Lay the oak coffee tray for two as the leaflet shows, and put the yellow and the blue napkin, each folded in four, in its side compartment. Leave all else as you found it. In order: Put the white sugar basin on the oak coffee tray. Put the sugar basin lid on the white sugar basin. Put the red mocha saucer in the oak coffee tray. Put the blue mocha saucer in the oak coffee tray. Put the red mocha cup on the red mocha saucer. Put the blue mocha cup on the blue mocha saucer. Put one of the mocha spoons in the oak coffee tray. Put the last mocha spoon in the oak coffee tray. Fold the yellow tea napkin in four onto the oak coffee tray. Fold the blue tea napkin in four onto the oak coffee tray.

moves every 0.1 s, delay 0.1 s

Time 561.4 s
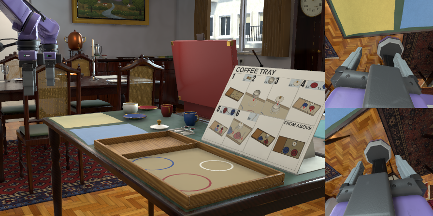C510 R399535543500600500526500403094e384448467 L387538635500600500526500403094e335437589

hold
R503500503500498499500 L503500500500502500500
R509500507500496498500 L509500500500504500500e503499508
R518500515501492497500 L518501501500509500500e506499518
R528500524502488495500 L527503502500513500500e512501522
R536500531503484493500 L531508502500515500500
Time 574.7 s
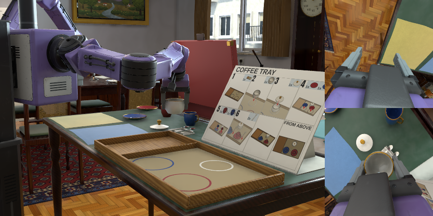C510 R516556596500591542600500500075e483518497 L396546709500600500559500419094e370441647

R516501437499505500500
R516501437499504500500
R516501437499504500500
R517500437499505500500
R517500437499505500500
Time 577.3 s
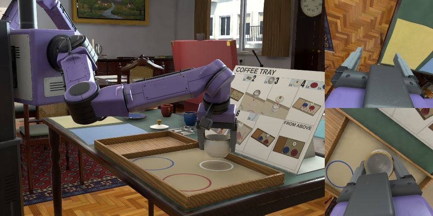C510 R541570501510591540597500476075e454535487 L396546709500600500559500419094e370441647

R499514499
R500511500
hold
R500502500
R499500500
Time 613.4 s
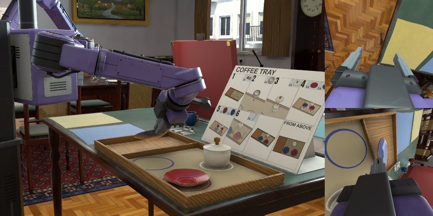C510 R501559510466570562465429561004e438504477 L396546709500600500558500419094e370441647

R504509455e513504501
R503512468e512503500
R502512480499499500500e509505501
R501508490
R500503496500499500500
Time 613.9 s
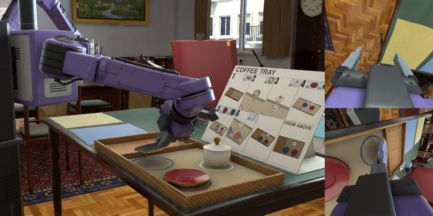C510 R502564494464571561464429561004e443506478 L396546709500600500559500419094e370441646

hold
hold
hold
R500505500
R500512500
R500517500
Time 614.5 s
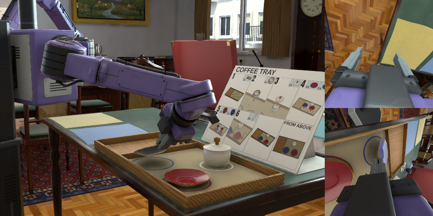C510 R502565493464571561464429560004e443508478 L396546709500600500559500419094e370441647

R500518499
R499516499
R499514500
R499512500
R500511500
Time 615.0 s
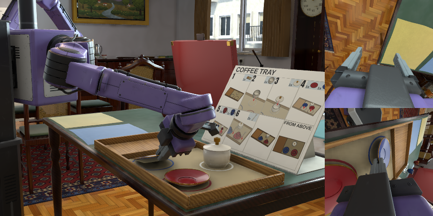C510 R502572493463570562464428560004e444512478 L396546709500600500558500419094e370441647

R500511500
R500510500
hold
hold
hold
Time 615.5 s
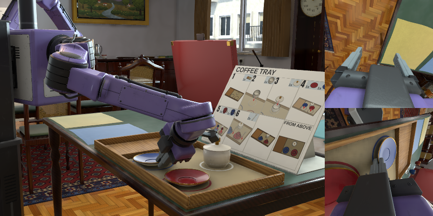C510 R502576493463570562464428560006e445514479 L396546709500600500558500419094e370441647

hold
R500501500499500500510
R500501500499500500509
hold
hold
R501497498
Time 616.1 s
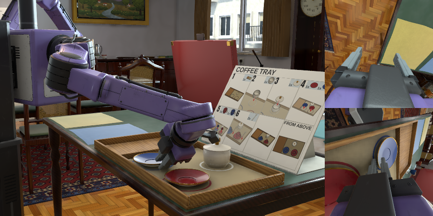C510 R502577493463570561464429560015e445514479 L396546709500600500559500419094e370441646

R503493494
R505485491
R506475490
R503466499
R499460515
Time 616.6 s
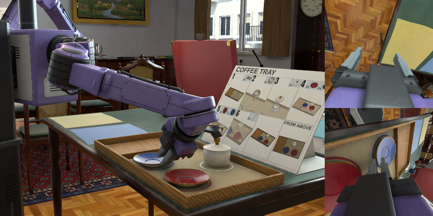C510 R504570490464570561464429561015e446508478 L396546709500600500558500419094e370441646

R495462534
R494471550
R495482559
R496491563
R497496564
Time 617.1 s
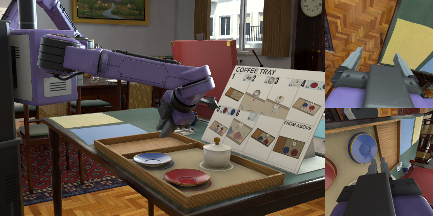C510 R502556509464571560464430561015e440503478 L395546709500600500559500419094e370441646

R497499565
R498499565500502500500
R498500565500504499500
R499500565498509499500
R500501564496515499500
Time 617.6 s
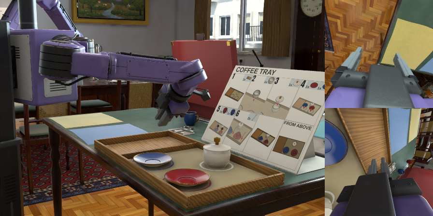C510 R501556539465572561465430563015e442508478 L396546709500600500559500419094e370441646

R501500561495519499500
R501500557494521499500
R502500553494521499500
R502501550494522499500
R503501547494522500500
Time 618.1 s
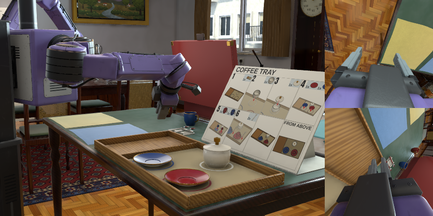C510 R501556565484578561486437577015e447508478 L396546709500600500559500419094e370441646

R503500544494522501500
R504500542494522501500
R504500541494522501500
R503500540495521502500
R503500539495521503500
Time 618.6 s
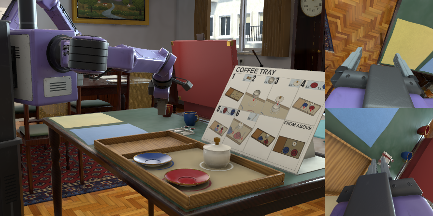C510 R503557585503584554515446583015e464502483 L396546709500600500558500419094e370441646

R503500538495521503500
R503500537495522503500
R503500537495522503500
R503500536495522504500
R503500536496521505500
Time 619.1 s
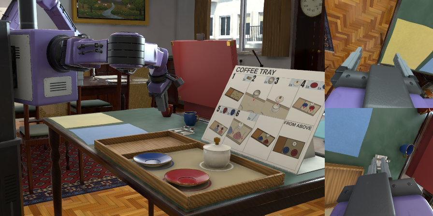C510 R504557603515589543546455577015e487502498 L396546709500600500558500419094e370441646

R502501535496521505500
R502501535496521505500
R502500535496521505500
R502500535497521506500
R501500535498521506500
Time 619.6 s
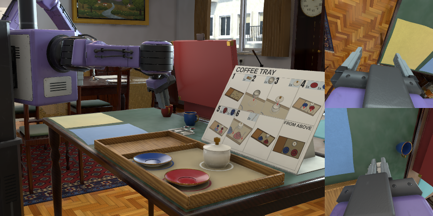C510 R505557619519593531573465559015e503507521 L396546709500600500558500419094e370441646

R501500536498521506500
R501500536499521506500
R502500537499521507500
R502500537500521507500
R501500539500521507500
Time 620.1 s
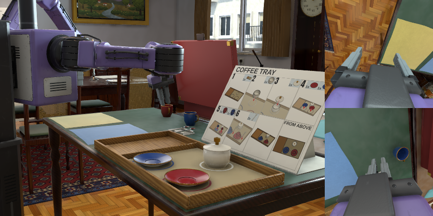C510 R506558636518596522592476531015e508508544 L396546709500600500559500419094e370441646

R501500540501521506500e501500544
R501500541501521506500e498502546
R501500543502521507500
R502500545502521507500
R502500548503521506500
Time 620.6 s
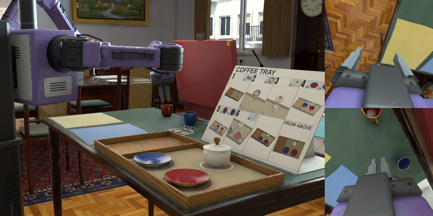C510 R507558656513598517599487498015e507507566 L396546709500600500559500419094e370441646

R502501551503520506500e485501549
R502503554504520505500e481503550 Le500500500
R502509552504519505500e478504547
R503515547504516504500e476507544
R503515537504512503500e479507532
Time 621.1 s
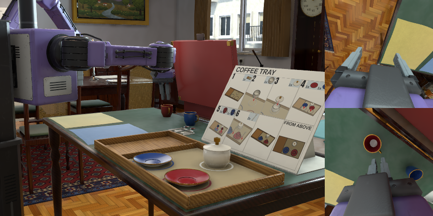C510 R507560680509598516594497466015e497508589 L396547709500600500559500419094e370441646

R502514525503508501500e484506521
R502511514e490507512
R502505506502502500500e497503504
Re500502500
hold
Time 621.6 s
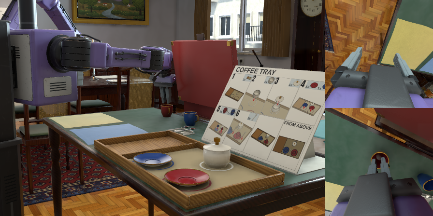C510 R508565689509598518590500456015e493510595 L396546709500600500558500419094e370441646

R500500500
hold
R500500500500500500540
R500500500500500500540
R500499500500500500540
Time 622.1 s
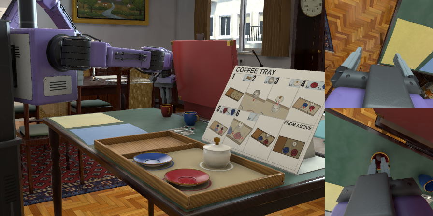C510 R508565689509598519590500456032e493510595 L396546709500600500558500419094e371441647

R500500500500499500533
hold
R500500500
R500503500
R501509500
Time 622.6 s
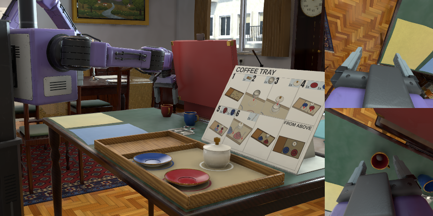C510 R508565689509598519590500457080e493511595 L396546709500600500559500419094e371441647

R502516500
R502520500
R500521500
R499519500
R500513499
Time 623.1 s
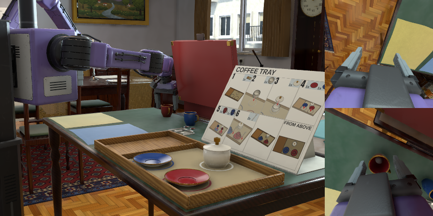C510 R509574689508598519590500457080e492514596 L396546709500600500559500419094e371441647

hold
R500502499
hold
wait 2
R500500500500500500460
R500500500500500500460
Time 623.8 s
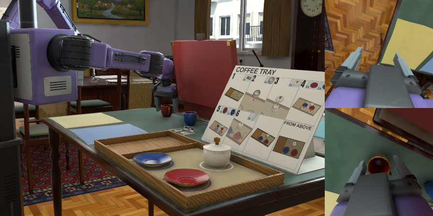C510 R509576689509598519590500457080e492514596 L396546709500600500558500419094e371441647

R500500500500500500460
R500500500500500499490
R500500500500500500490
R500500500500500500490e501488502
R500500500500500500490e501478502
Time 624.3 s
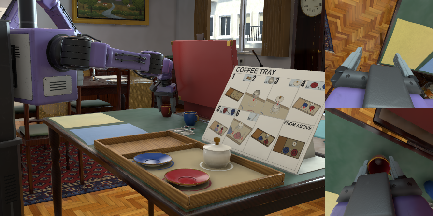C510 R509575689509598519590500457056e492513596 L396546709500600500558500419094e371441647

R500500500500500500490e499471506
R500500500500500500490e497473506 Le501499501
Re494475506
R501500500e493476507
Re491477508
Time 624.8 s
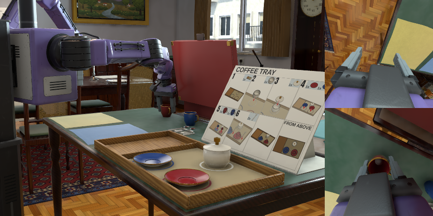C510 R508576689509598519590500457056e490501598 L396546709500600500558500419094e371441647

Re489478509
Re488480510
Re485479510
Re485482510
Re483484511
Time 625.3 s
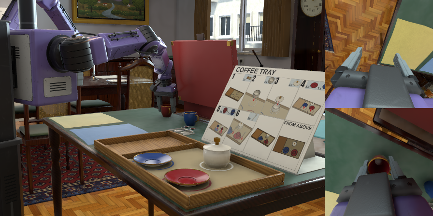C510 R509576689508598519590500457056e484491603 L396546709500600500559500419094e371441646

Re482486512
Re481488512
Re481490512
Re481492512
Re480494512
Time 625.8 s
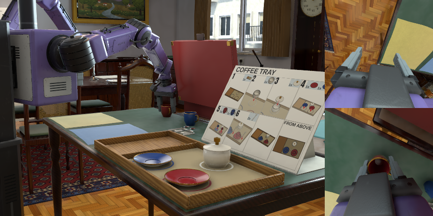C510 R509576689508598519590500457056e476486608 L396546709500600500559500419094e371441646

R501494500
R501486500
R500472495
R500460488
R501460473
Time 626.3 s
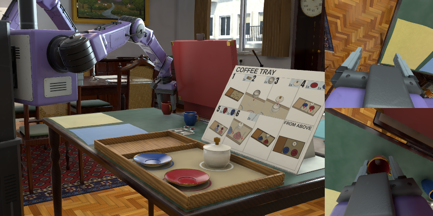C510 R509569688509598519590500457056e472478607 L396546709500600500559500419094e370441646

R502471455499499500500
R502485441499498500500
R502493434499497500500
R502498433
R502499434499497501500
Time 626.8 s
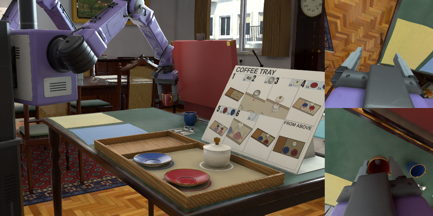C510 R510559665509598520591500459056e473457590 L396546709500600500558500419094e370441646

R502500434
R502500434499497500500
R502501433499497500500
R502500433
R502500434499498501500
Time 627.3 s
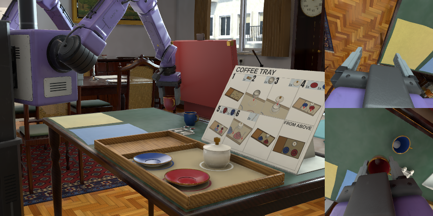C510 R511559634508598520593500463056e475447569 L396546709500600500558500419094e370441646

R502500434499497500500
R502501434499497500500
R502501434499497500500
R501501437e488492463
R500501441499498501500e477487490
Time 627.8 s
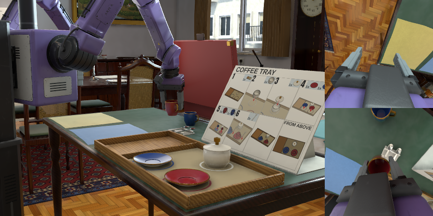C510 R513559604507598520594500467056e473442547 L396546709500600500559500419094e370441646

R500500442499498501500e470484514
R502499441499497500500e472486522
R503499438499497499500e479490517
R503500435499497499500e488495509
R504500434e495498502
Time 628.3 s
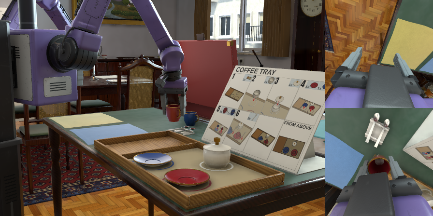C510 R514559576506598520596500470056e462437551 L395546709500600500559500419094e371441646

R503500434499498500500e500500497
R502500434499497500500e504502493
R501500434499497500500e508504490
R501500434499497500500e512505491
R502500434e517508495
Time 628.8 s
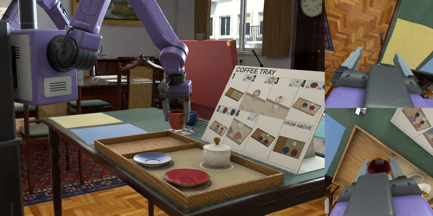C510 R515559545506598521597500474056e464438547 L396546709500600500559500419094e370441646

R502501433499497501500e522511498
R502501434e527514499
R502500434499497500500e530517497
R502500434499497500500e532520495
R502500434499497500500e533525492
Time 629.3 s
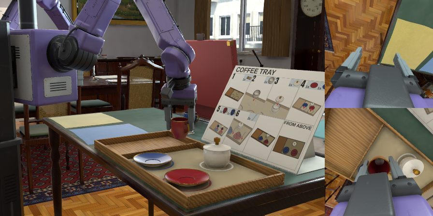C510 R516559515505598521598500478056e476444545 L396546709500600500559500419094e370441646

R502500434499498500500e534529488
R502500435499498500500e533532484
R502501435499498500500e526531475
R502503438499497500500e519529467
R501506446e515529468
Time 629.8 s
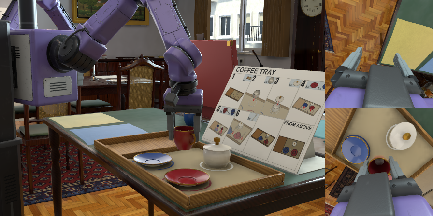C510 R518559484503598521598500482056e490459535 L396546709500600500558500419094e370441646

R501509456e512527473
R501512470499499500500
R501511482
R500508493
hold
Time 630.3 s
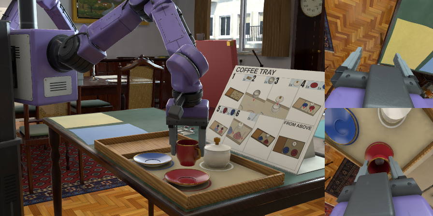C510 R519564468503598521599500484056e493468525 L396546709500600500558500419094e371441647

hold
hold
R500499500
R500501500
R499507501
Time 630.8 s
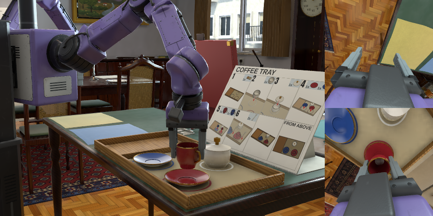C510 R518564468503598520599500484056e493468525 L396546709500600500559500419094e371441646

R499513502
R499516503
R499516502
R499513501
R500509500500500499500
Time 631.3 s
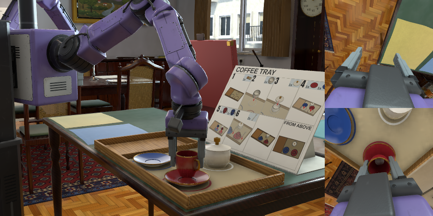C510 R518571468503598521599500484056e494470524 L396546709500600500558500419094e371441646

R500505500
hold
hold
hold
R500499500500500500518
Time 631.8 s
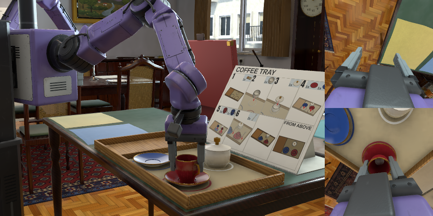C510 R518572468504598521599500484056e494471523 L396546709500600500559500419094e371441646

hold
hold
hold
R500498500
R500491500
R500481502
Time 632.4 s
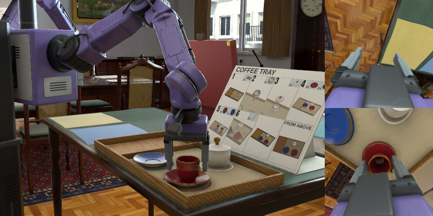C510 R518571468504598521599500484074e494470524 L396546709500600500559500419094e371441646

R500471507
R501468517e496481522
R503476534500499500500
R505487549
R505495558500498501500
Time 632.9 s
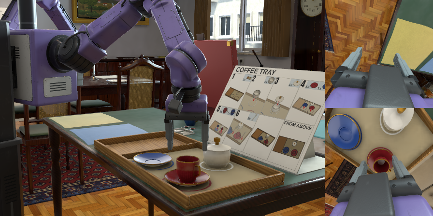C510 R519560479504598520599499485074e492461535 L396546709500600500559500419094e370441646

R505499561501498501500e494483543
R505500562501497500500e493486543
R506500562
R506500563501498500500
R506500562501498501500
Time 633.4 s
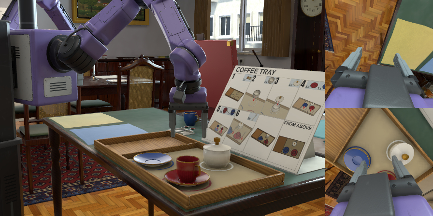C510 R522559508503598520599499488074e488454555 L396546709500600500559500419094e371441646

R505500562e485492538
R505500562500498500500e483494538
R505500562500498500500e482495537
R506500563501498500500e481496533
R506500562501498500500e481497531
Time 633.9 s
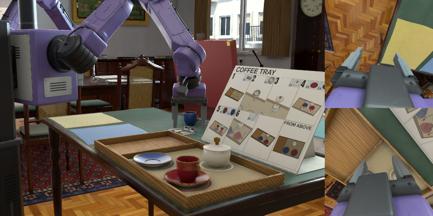C510 R524559537502598520600500491074e479451573 L396546709500600500559500419094e371441646

R506500562501498500500e480499529
R506500562501498500500e480500527
R506499563501498500500e480501526
R506499562501498500500e481502524
R506499562501498500500e482504523
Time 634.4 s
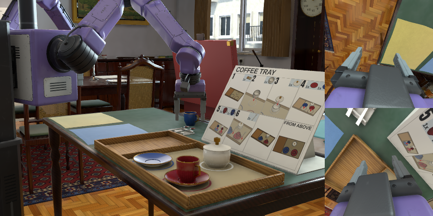C510 R526559566501598520600500494074e470451586 L396546709500600500559500419094e371441646

R506500562501498500500e484506521
R506500563501498500500e485507520
R506500562501498500500e487508519
R506499562501498500500e489509518
R506499562501498500500e494506511
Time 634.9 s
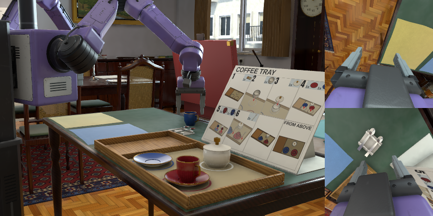C510 R529560595500598520600500497074e463455596 L396546709500600500559500419094e371441646

R506499563501498500500e497506508
R506500562501498500500e502505504
R506500561e503508506
R506501561501498500500
R505503558e507514509
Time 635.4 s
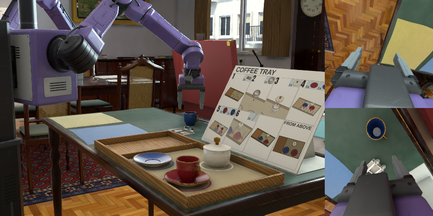C510 R531560623500598521600500500074e463459600 L396546709500600500558500419094e371441646

R504507550500498499500e509515508
R504510540e509515507
R503512526501499500500e507515507
R502511515e505511506
R501507506e503506503
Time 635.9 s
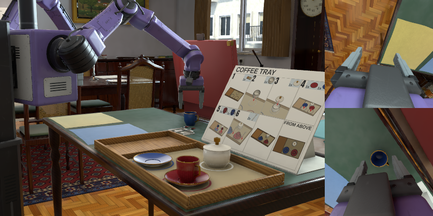C510 R533564640499598521600501502074e466466604 L396546709500600500559500419094e370441646

Re501502501
hold
R500499500
hold
R500502500500500499506
R500508500
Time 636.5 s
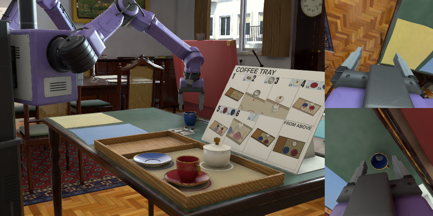C510 R533565641499598521600500502074e466466604 L396546709500600500559500419094e371441646

R500514500
R500519499
R500520499
R500519499
R500515500
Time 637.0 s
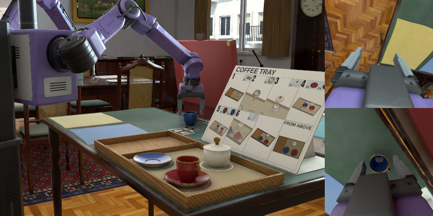C510 R533572641500598521600500502080e469470605 L396546709500600500559500419094e370441646

R499509500
hold
hold
R500500500
hold
